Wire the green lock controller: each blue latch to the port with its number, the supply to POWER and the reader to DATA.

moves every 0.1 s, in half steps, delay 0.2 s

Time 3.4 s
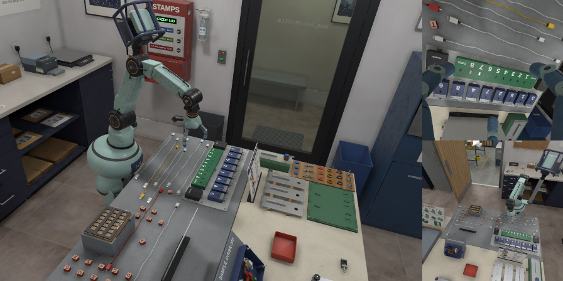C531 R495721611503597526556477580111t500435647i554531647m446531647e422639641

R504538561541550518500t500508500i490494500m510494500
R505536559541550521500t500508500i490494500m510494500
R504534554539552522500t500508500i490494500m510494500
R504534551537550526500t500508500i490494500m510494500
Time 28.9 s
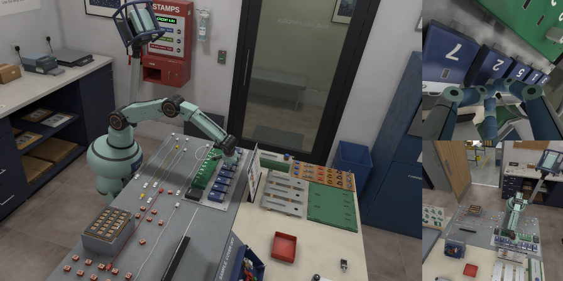C531 R552770624516585550523448582004t500496641i512503645m487503645e468685625

hold
hold
R501506502
R500502500i471487480m528488480
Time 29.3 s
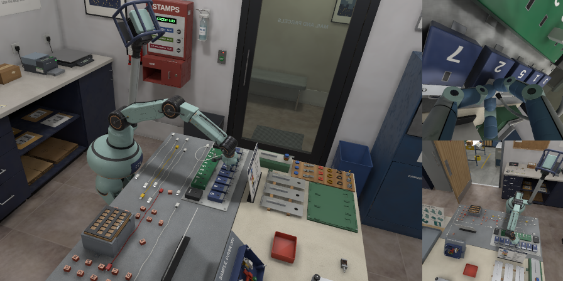C531 R552771624515585550524448582004t500496641i512503645m487503645e469686625

Rt500506496i478491486m521492486
Rt500493502i493500497m507500497
Rt500485505i505506501m496506501
Rt500484505i506508502m494507502
Ri506508502m495508502
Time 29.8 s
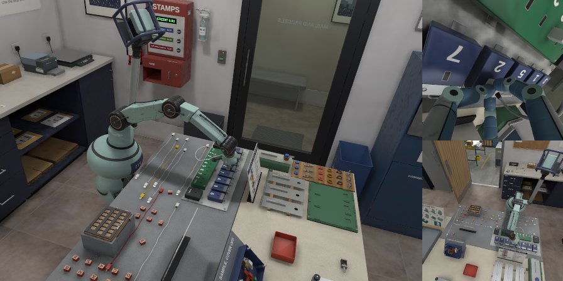C531 R552771624515585550524448582008t500492642i513503645m486503645e469685625

Rt500496501i504506501
R500500500t500497501i501502500m499502500
R500498500t500494501i503502500m497502500
R500484500t500493501i502501500
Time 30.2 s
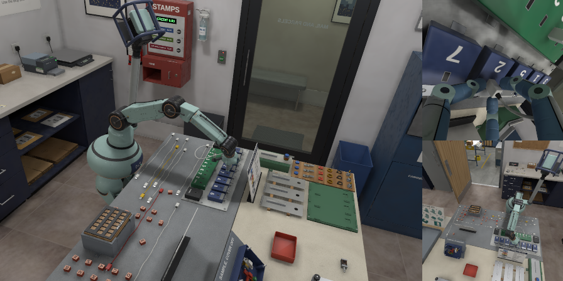C531 R552771624515585550524448582026t500481646i519511647m481511647e469685625

R500464500t500493501m498501500
R498434501498508501500t500498500
R495412509497518505500t500501500
R479420541495530509500
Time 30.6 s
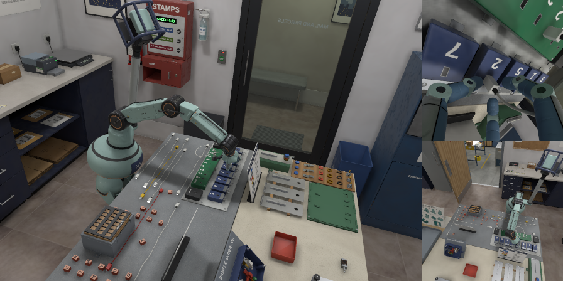C531 R552766624515585550524448582034t500474647i521512647m479512647e467681626

R464446569493542514500
R454472588493550516500
R449488595491556518500
R450496596490558519500
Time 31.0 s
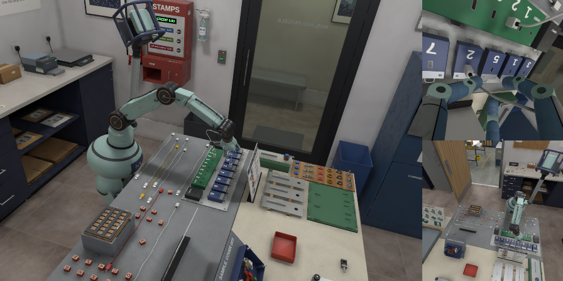C531 R547751634521589541549454574033t500475647i521513647m479512647e456662636

R452498592490558519500
R456500588491558520500
R458500584491556520500
R458500581491554518500
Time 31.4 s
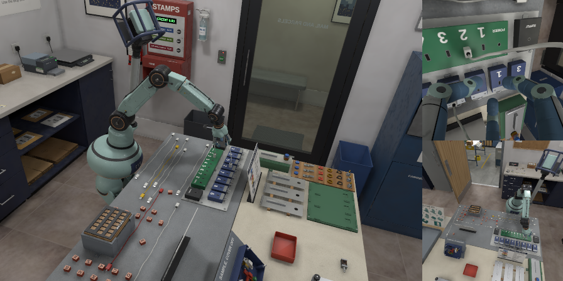C531 R536751654523594525581468548033t500475647i521513647m479512647e445650649

R457498583491554518500
R455498590493556519500
R448496606493556519500i504501500
R439506621491556518500t500492502i506503501m503496499
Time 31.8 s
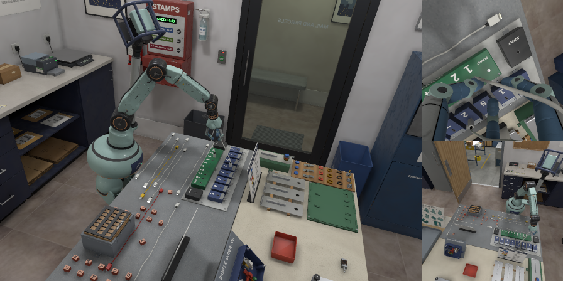C531 R528753669517598510597482514029t500480646i517510646m477515647e442648657

R490496513499500498500i507502501m507491498 B500500500
R498488494496494495500i505501501m510488498 B500500499
Rt500500501i500499500m504496499
Rt500503500i498499500m501500500
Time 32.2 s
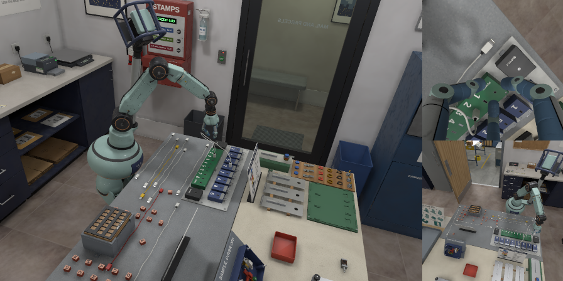C531 R521753682512599505599488495032t500476647i521512647m479512647e442647661

hold
hold
Ri499500500
hold
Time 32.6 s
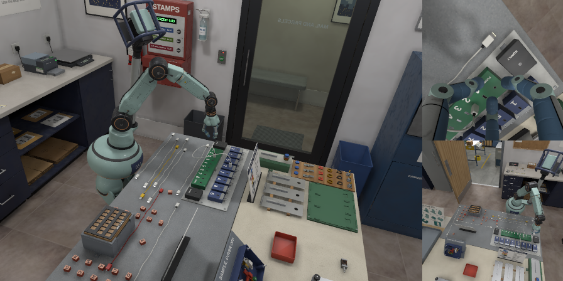C531 R524755677513599505599488497028t500478647i520511647m482510646e443648660

hold
hold
hold
hold
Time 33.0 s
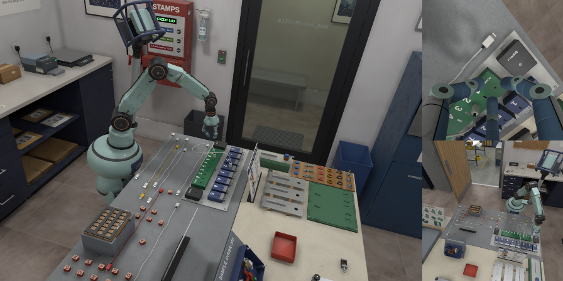C531 R524755676512599505599488496027t500478647i519511647m481510646e443648660

hold
hold
hold
hold
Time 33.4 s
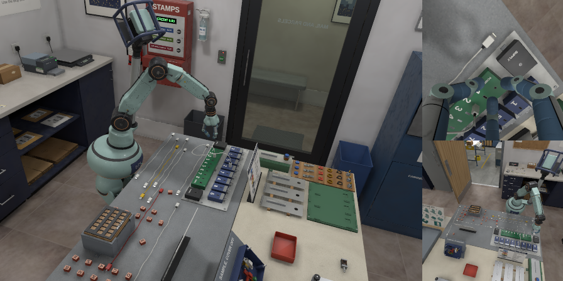C531 R524755676512599505599488496027t500478647i519511647m481510646e443648660

hold
hold
hold
R490510516498508501500t500497500i502501500m497502500
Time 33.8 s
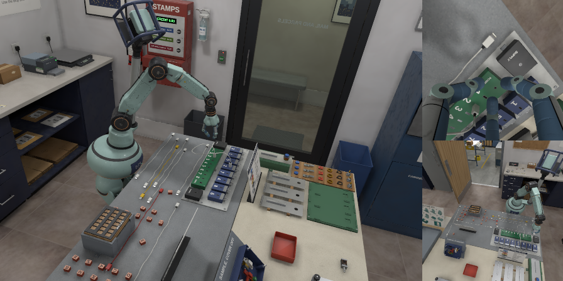C531 R524755676512599505599488496027t500478647i519511647m481510646e443648660

R481522534498514504500
R477534548497516505500t500498500
R476540552497518505500i501501500
R478540545497518505500
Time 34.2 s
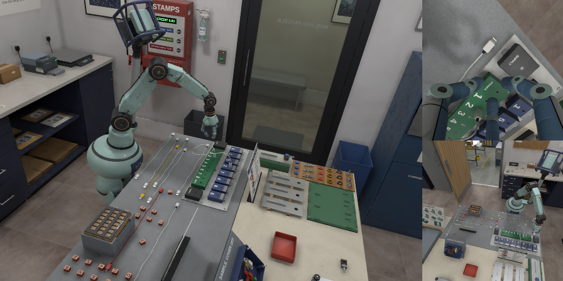C531 R521758681511599503599490490032t500476647i520512647m479512646e444649663

R483538535498516504500
R490530522498516504500
R495520512497516505500
R500510506498510504500
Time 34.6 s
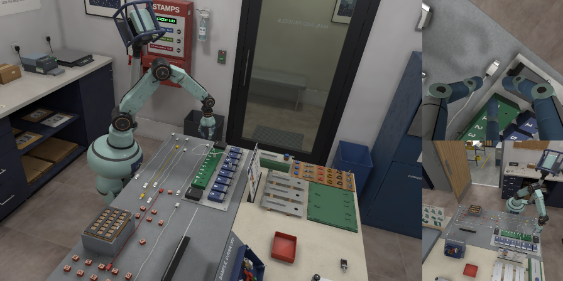C531 R517767690507600499597493477033t500475647i521512647m479512646e447652668

hold
hold
hold
R503506497
